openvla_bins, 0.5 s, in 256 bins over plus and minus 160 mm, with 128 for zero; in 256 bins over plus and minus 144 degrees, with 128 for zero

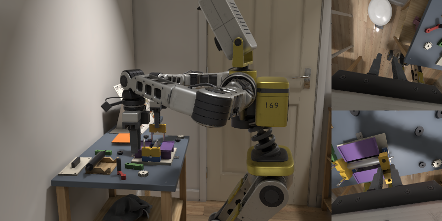R -37 65 1517, 3 98 21, 14 -21 97, 20. L -92 113 1019, 2 98 21, 15 -21 97, 28. Base. Camera 511, -2 -98 -21

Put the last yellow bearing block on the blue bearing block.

126 150 132 128 128 128 0 128 128 128 128 128 128 64 128 128 128
